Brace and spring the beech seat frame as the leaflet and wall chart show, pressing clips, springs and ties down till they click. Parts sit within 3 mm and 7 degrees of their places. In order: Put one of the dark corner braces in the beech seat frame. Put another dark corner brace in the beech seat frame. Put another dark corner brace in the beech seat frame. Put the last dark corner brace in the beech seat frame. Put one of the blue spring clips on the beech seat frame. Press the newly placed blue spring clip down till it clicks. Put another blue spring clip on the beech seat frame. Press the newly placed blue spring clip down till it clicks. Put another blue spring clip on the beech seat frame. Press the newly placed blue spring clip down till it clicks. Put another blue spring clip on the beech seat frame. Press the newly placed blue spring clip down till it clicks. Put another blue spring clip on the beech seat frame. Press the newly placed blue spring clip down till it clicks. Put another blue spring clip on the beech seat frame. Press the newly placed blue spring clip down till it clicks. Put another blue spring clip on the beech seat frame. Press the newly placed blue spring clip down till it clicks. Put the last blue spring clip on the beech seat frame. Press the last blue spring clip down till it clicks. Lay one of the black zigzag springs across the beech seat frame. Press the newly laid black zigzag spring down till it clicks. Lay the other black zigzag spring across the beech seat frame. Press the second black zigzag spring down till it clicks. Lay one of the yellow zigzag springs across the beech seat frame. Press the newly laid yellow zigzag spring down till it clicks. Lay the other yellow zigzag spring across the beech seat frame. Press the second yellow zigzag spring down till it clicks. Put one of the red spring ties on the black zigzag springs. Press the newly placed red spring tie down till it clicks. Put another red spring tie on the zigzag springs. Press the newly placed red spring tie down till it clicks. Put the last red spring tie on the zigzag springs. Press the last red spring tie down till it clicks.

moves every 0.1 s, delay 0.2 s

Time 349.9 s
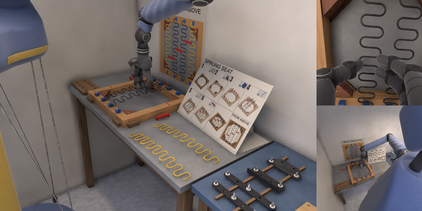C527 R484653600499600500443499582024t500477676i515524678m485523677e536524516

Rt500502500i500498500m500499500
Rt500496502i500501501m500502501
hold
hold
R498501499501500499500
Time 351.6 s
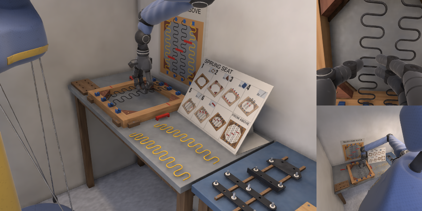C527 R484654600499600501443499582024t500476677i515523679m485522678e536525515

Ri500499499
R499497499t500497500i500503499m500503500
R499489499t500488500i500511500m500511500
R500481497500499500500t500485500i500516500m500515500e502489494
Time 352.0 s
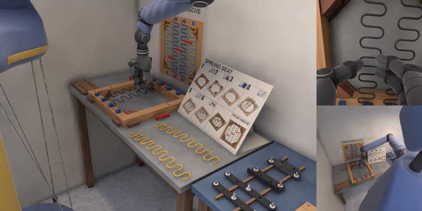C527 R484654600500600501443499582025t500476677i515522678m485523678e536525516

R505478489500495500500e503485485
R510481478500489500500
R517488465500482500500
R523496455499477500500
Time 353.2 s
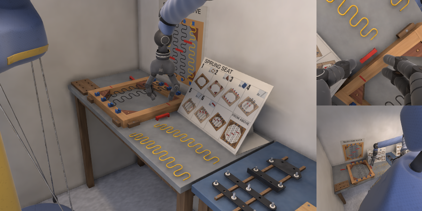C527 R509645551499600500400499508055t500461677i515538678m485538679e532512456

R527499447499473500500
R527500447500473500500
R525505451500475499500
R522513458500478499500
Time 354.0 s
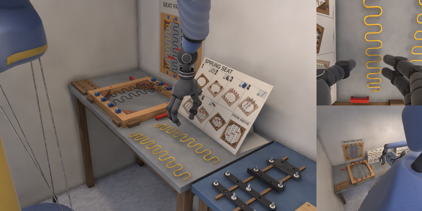C527 R529655514499600499416499445055t500461677i515538678m485538679e518508426

R499510499
hold
hold
hold
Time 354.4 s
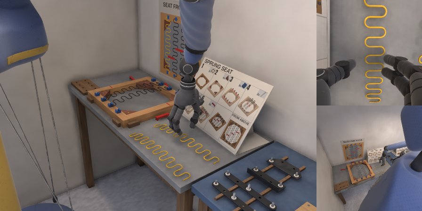C527 R530661513499600499417498444055t500461677i515538678m485538679e519509428

hold
hold
R499499501
hold
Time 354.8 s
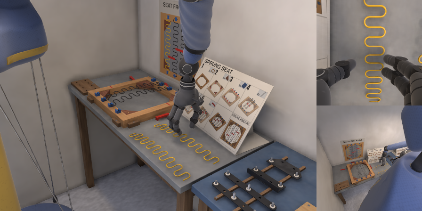C527 R530661513499600499417499444055t500461677i515538678m485538679e519509428

R498499500
hold
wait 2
R496493498500498499500
R493489495500496499500
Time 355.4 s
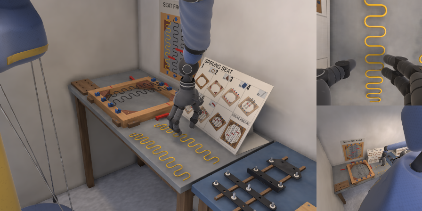C527 R529661514499600499417499444055t500461677i515538678m485538679e519509428

R492496494500496500500
R493505495500496500500
R496506497
hold
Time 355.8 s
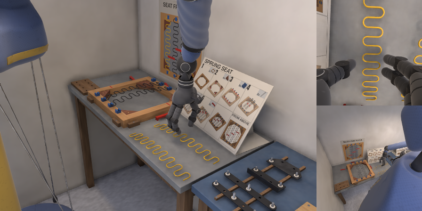C527 R527660512499600499420499440055t500461677i515538678m485538679e518509426

hold
hold
R498498500
hold
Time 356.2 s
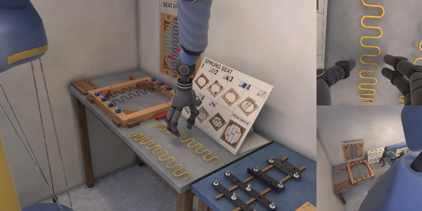C527 R527661511500600499421499439055t500461677i515538678m485538679e518509426

hold
R498498499
hold
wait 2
R500505500
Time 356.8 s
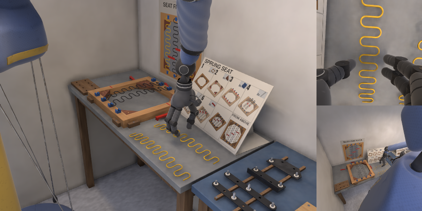C527 R526661511499600499421499439055t500461677i515538678m485538679e518509426

R500511501
R500513501
R499512500
R498511499
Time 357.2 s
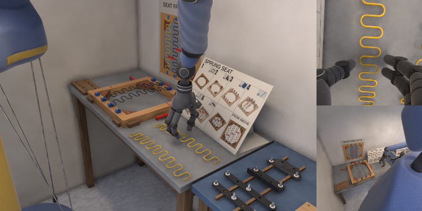C527 R527665512499600499421499439055t500461677i515538678m485538679e519510429

R498509500
R499504500
hold
hold
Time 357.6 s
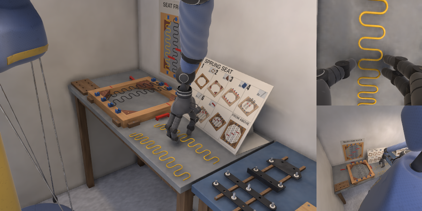C527 R527669511499600499421499439055t500461677i515538678m485538679e520511431

hold
Rt500506500i500495500m500494500
hold
Rt500506500i500495500m500494500
Rt500501500i500495500m500500499
Rt500504499i500497499m500496499
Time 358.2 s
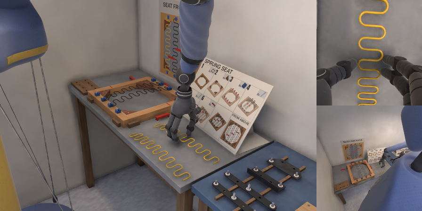C527 R527669511500600499421499439047t500465677i515535678m485534679e521511431

Rt500508497i500495498m500493498
Rt500512497i500493498m500491498
Rt500511497
hold
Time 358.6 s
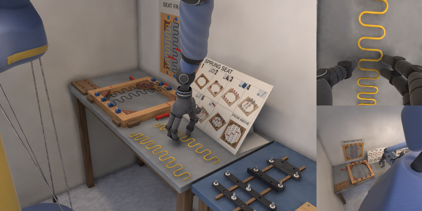C527 R527669511500600499421499439045t500466676i515534678m485533678e521511431

Ri500492498
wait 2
R499489500
R498477500
R495463501500497500500
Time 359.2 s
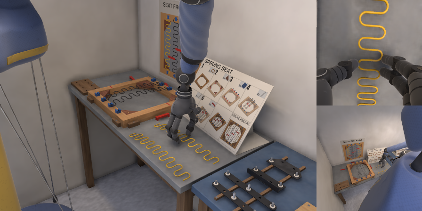C527 R527668512500600499421499439045t500467676i515534678m485533678e520511430

R491454503500493500500
R482456509500485500500
R473466514500477500500e497500496
R469480518499472500500
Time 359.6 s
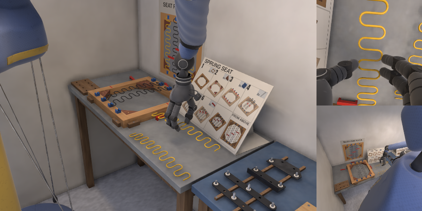C527 R525653513500600500426500433045t500467676i515534678m485533678e516507424

R467491519499470500500
R466497518499471501500
R466498518500471500500
R466498519500471500500e513504522
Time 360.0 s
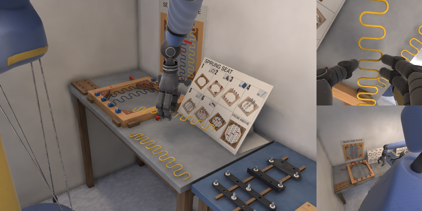C527 R512646520500600499459499409045t500467676i515534678m485533678e518508425

R466498521500471500500e515503528
R468498527500471500500
R470499533500471501500
R475499541500474501500
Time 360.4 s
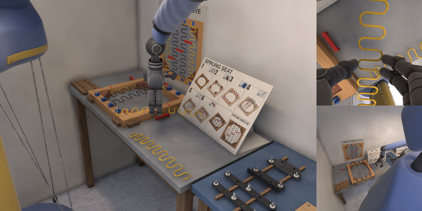C527 R496646531501600499508499400045t500467676i515534678m485533678e526511441

R481498548500476500500e519507559
R488498552500481500500e517504562
R495497555500487500500
R499497555500490500500
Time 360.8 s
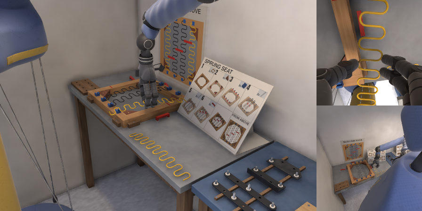C527 R489646551500600499542499409045t500467676i515534678m485533678e534514467

R501498553500492500500
R501503547501494500500
R501508540501495500500
R500514524501496500500
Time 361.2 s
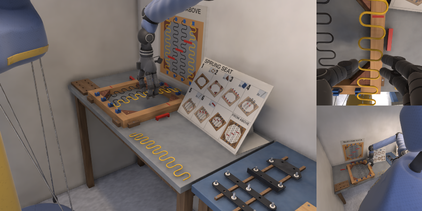C527 R489646572500600499553499415045t500467676i515534678m485533678e538516486

R500517511
R499511502501500499500e499503505
Re500499500
hold
